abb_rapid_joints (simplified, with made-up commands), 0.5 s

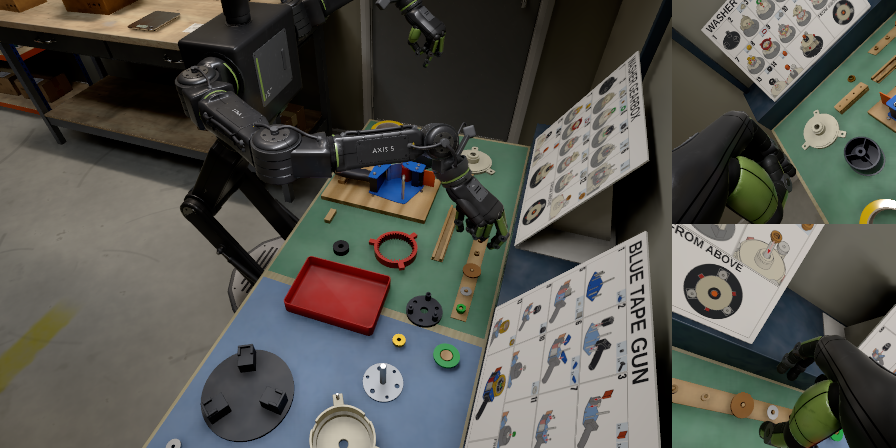R joints 90 32 -92 64 61 -65 54, 686 -247 129, 0 -1 -100, 96 -26 0, 56, tips 15 11 125, 24 82 126, 6 82 125, -10 40 66, -21 39 60. L joints 107 63 -85 124 79 -79 52, 444 217 258, 0 0 -100, -98 18 0, 0, tips 21 -44 80, 17 -48 124, 6 -43 75, -10 -40 66, -22 -39 60. Torso joints 437. Base. Camera 712 -920 799, -33 63 -70, 92 40 -7
T_ROB_R: MoveAbsJ [90.0,32.0,-91.8,64.1,60.9,-64.9,54.4], v10, fine, tool0;
T_ROB_R: g_MoveTo 56.2;
T_ROB_R: Set_thumb [15.3,11.1,124.7];
T_ROB_R: Set_index [23.6,82.4,125.5];
T_ROB_R: Set_middle [6.4,82.2,125.4];
T_ROB_R: Set_ring [-9.8,40.1,66.1];
T_ROB_R: Set_little [-21.3,39.2,59.7];
T_ROB_L: MoveAbsJ [107.3,63.4,-84.8,123.6,79.1,-79.2,51.8], v10, fine, tool0;
T_ROB_L: g_MoveTo 0.0;
T_ROB_L: Set_thumb [21.1,-43.9,80.4];
T_ROB_L: Set_index [17.4,-47.7,124.2];
T_ROB_L: Set_middle [5.9,-43.2,74.8];
T_ROB_L: Set_ring [-10.2,-40.0,66.5];
T_ROB_L: Set_little [-22.2,-39.0,59.7];
Set_torso [436.9];
Set_base [0.0,0.0,0.0];

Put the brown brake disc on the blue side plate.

T_ROB_R: MoveAbsJ [87.2,31.6,-92.0,63.4,59.0,-62.6,55.7], v60, fine, tool0;
T_ROB_R: g_MoveTo 56.4;
T_ROB_R: Set_thumb [15.4,10.9,124.7];
T_ROB_R: Set_index [23.8,82.8,125.6];
T_ROB_R: Set_middle [6.4,82.4,125.4];
T_ROB_R: Set_ring [-9.6,40.2,66.4];
T_ROB_R: Set_little [-20.7,39.2,59.3];
T_ROB_L: Set_index [17.5,-47.7,124.0];
T_ROB_L: Set_ring [-10.0,-39.9,66.9];
T_ROB_L: Set_little [-22.3,-38.6,59.9];
Set_base [0.1,0.2,0.0];
